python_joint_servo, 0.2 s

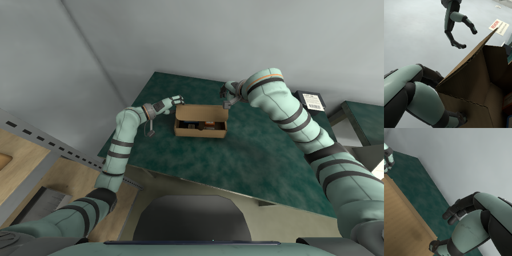R joints 49 40 -27 126 70 -117 88, 498 -125 993, 16 8 -98, 97 17 18, 38, tips 13 14 104, 18 65 106, 4 65 105. L joints 23 13 -6 105 88 -58 -42, 525 58 929, 49 -57 -66, -26 63 -74, 39, tips 13 -13 104, 18 -65 106, 3 -65 105. Torso joints 234. Base. Head 0 49. Camera 140 0 1346, 55 0 -83, 0 -100 0
right.servo_j([0.849, 0.693, -0.469, 2.206, 1.229, -2.037, 1.532])
right.gripper.move(0.038)
right.move_thumb(0.013, 0.014, 0.104)
right.move_index(0.018, 0.065, 0.106)
right.move_middle(0.004, 0.065, 0.105)
left.servo_j([0.396, 0.231, -0.104, 1.841, 1.540, -1.012, -0.730])
left.gripper.move(0.039)
left.move_thumb(0.013, -0.013, 0.104)
left.move_index(0.018, -0.065, 0.106)
left.move_middle(0.003, -0.065, 0.105)
torso.move(0.234)
base.move(0.000, 0.000, 0.000)
head.move(0.001, 0.849)

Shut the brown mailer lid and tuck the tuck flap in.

right.servo_j([0.968, 0.675, -0.539, 2.156, 1.431, -2.297, 1.831])
right.gripper.move(0.039)
right.move_thumb(0.013, 0.013, 0.105)
right.move_middle(0.004, 0.064, 0.105)
left.servo_j([0.397, 0.231, -0.104, 1.838, 1.541, -1.012, -0.733])
left.gripper.move(0.035)
left.move_thumb(0.013, -0.015, 0.104)
left.move_index(0.018, -0.061, 0.105)
